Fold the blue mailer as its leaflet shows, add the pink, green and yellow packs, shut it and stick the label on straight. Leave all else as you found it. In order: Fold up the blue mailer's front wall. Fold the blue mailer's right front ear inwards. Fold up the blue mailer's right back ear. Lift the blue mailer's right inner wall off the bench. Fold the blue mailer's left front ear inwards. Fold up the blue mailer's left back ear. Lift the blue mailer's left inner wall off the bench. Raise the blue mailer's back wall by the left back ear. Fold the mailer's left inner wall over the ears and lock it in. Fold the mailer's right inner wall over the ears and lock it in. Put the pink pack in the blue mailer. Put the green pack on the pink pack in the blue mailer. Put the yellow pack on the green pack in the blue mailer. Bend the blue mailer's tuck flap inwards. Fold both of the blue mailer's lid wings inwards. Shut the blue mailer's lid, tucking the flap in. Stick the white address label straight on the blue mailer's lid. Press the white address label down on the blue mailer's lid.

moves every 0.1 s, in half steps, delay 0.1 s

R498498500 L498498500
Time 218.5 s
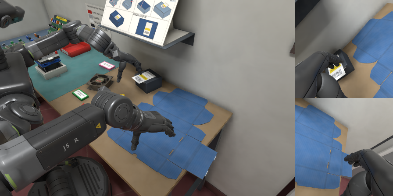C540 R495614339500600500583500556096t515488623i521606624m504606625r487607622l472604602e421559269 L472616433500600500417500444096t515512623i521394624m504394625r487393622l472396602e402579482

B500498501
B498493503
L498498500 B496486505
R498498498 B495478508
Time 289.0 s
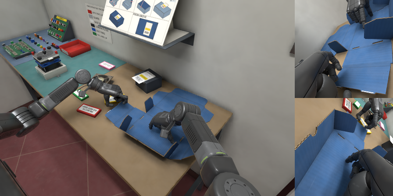C540 R506656377503600506425498566073t515485622i515604624m506544574r490540566l478539560e534599285 L456654421525597499403525505030t516484607i516422608m506457575r490459566l478461559e365632376

L524506485500500498500
L528502479
L528496481499500494500
L526486483499500492500
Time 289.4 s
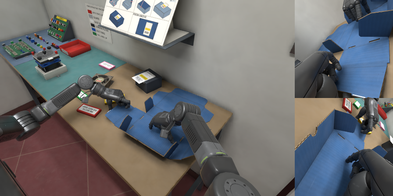C540 R506656377503600506425498566073t515485622i515604624m506544574r490540566l478539560e534599285 L459658418527596499404527505030t515484607i516422608m506457575r490459566l478461559e367634374

L523468487499498490500
L522452485499500490500
L526440483499500492500t501500499
L530432480
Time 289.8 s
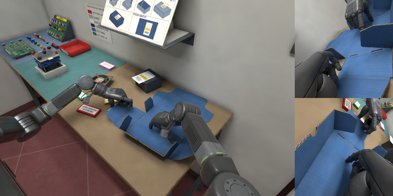C540 R506656377503600506425498566073t515485622i515604624m506544574r490540566l478539560e534599285 L463653415532595499406532505031t515485608i516422608m506457575r490459566l478461559e368635374

L537430474t501500499
L547432468
L554440461
L563448454r500501500
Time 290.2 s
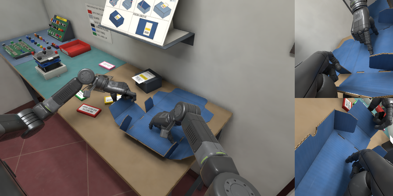C540 R506656377503600506425498566073t515485622i515604624m506544574r490540566l478539560e534599285 L470639410534594499406534505031t515485607i516422608m506457575r490459566l478461559e372633376

Ri502488503 L571464449
L574476447t502498499
L574486447498498498500t503498499
L563488454498498496500
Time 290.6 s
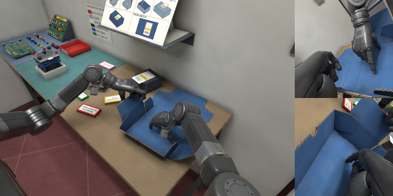C540 R506656377503600506425498566073t515485622i515604624m506544574r490540566l478539560e534599285 L482631401534594499406534506032t514486608i516422608m506457575r490459566l478461559e381631378

L524478485498498498500t504496498
L480470520498498504500t505494496
L449470546499498508500
L440472553499500506500
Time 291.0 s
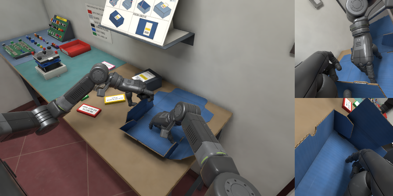C540 R506656377503600506425498567073t515485622i515604624m506544574r490540566l478539560e534599285 L487628396534594499406534505029t517483607i516422608m506457575r490460566l478461559e386630378

L440476553t500500499
L444478551t499502500
L462486535500500502500t498503501
hold
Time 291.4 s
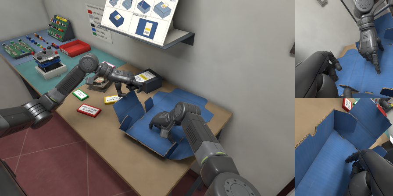C540 R506656377503600506425498567073t515485622i515604624m506544574r490540566l478539560e534599285 L475622406531595498405531505028t518482606i516422608m506457575r490460566l478461559e379626382

Rt501514503
hold
hold
hold
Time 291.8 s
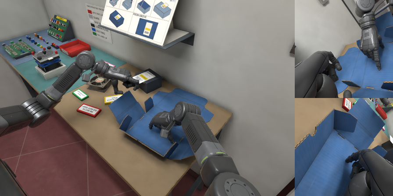C540 R506656377503600506425499567074t515485622i515604624m506544574r490540566l478539560e534599285 L473621408531595499405531505030t516485607i516422608m506457575r490460566l478461559e378625383

hold
hold
hold
hold
hold
hold
hold
Rt500513503i501487503
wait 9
Rt500512503
Rt501512503
hold
hold
hold
L524512515509512505500t500497499i501504500
L546522529517524510500t501491499i501509500
L560528535524532513500t501488499i501512500
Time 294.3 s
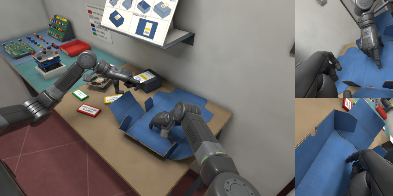C540 R506656377504600506425499566073t515485622i515604624m506544574r490540566l478539560e534599285 L473622408530595500405530508030t516484607i516422608m506457575r490460566l478461559e379624383

Rt501512503 L561528537526534515500t501489500i501511500
L560528535526534515500i501505500
L559530535526532515500t500496500i500503500
L558534533526532513500t499505500i500504499m500500499
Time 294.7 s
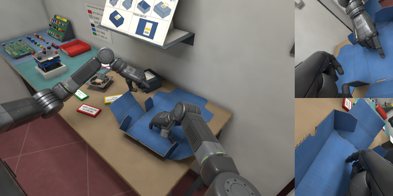C540 R506656377503600506425499566073t515485622i515604624m506544574r490540566l478539560e534599285 L486628416521597511408516535010t517471606i518435608m506457575r490460566l478461559e393616387

L556540534524532513500t500497497i502512495m500500497r500499498l501500498
Rt500511503 L546558529520526512500t501500500i500501500m500499500r500499500l501500500
L531574521515518508500t501497500
L513580511m500500502r500500501
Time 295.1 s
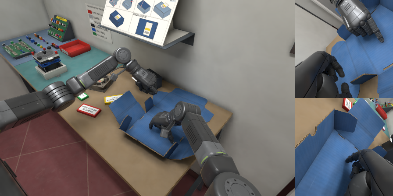C540 R506656377503600506425499566074t515485622i515604624m506544574r490540566l478539560e534599285 L495637422515597521416501554007t518470605i518441606m506457573r490459565l479461559e407608386

L505568505
L500544502
L502518502
hold
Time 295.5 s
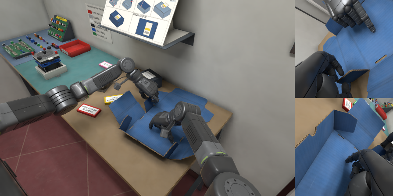C540 R506656377503600506425498566074t515485622i515604624m506544574r490540566l478539560e534599285 L496648423515596523417500556008t518470606i518437608m506457575r490459566l479461559e410610384

Rt500511503 Lt500498500i500503500
Lt500495500i501505500
hold
Li501505500
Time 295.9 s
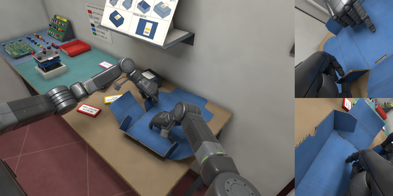C540 R506656377503600506425498566074t515485622i515604624m506544574r490540566l478539560e534599285 L496648423515596523417500556005t518468606i518439608m506457574r490459566l479461559e410611384

Lt500498500i500505500
Rt500510502 Li500505500
Lt500503500i500505500
Lt500500499i500502499
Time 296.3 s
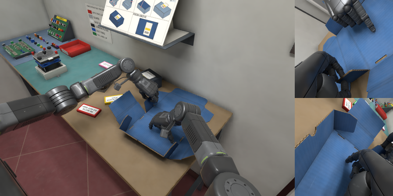C540 R506656377503600506425498566074t515485622i515604624m506544574r490540566l478539560e534599285 L496648423515596523417500556000t518465606i519445608m506457574r490459566l479461559e410611384

Rt500509502 Lt501491495i502508494m500500498r500500498l500500499
Lt502480489i504516488m500500497r500500497l500500497
Rt500508502 Lt503476485i505520484m500500497
Lm500500497r500500497
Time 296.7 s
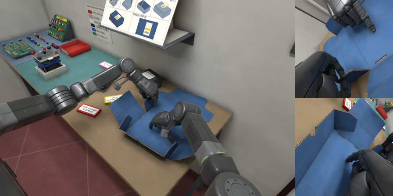C540 R506656377504600506425499566073t515486622i515605624m506544574r490540566l478539560e534599285 L496648423515596523417500556000t518463605i520448606m506456573r490460564l479461557e410611384

L498500500i505521484m500500497r500500497l501499498
L492490487502500500500t504477484m500500497l501499498
Rt500507501 L483482472504500498500i505521483m500500497r500500497l501499498
L475480459506500497500i505521482m500500497l500500498
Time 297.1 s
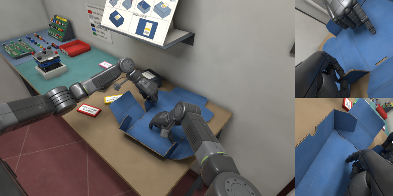C540 R506656377503600506425499566073t515486622i516604624m506544574r490540566l478539560e534599285 L496647421516596524417500556000t518462606i519448608m506456569r490460561l479460555e409611384

L468486453504500498500m500500497r500499497l500500498
Rt499507501 L464494450504500498500
L462506450504500498500i505522481m500500497r500499498l500499498
L462518450504500500500
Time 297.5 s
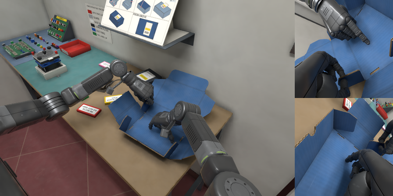C540 R506656377503600505425499566074t515485622i516605624m506544574r490540566l478539560e534599286 L491644414519594527417500556000t518461606i519448608m506456566r490459558l479460553e399618384

L462528452504500500500m500500497r499499498
Ri500487503 L465538458504500500500
L470546463504500500500
L481550478
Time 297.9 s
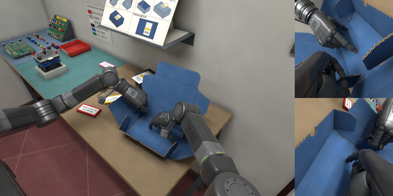C540 R506656377504600506425499566074t514485621i516605624m506544574r490540566l478539560e534599286 L484647405521593531417500556000t517461606i519448608m506456563r490458556l479459551e389625382

Ri500487503 L491550491
Rt501507502 L500536502
hold
L501520506498500502500
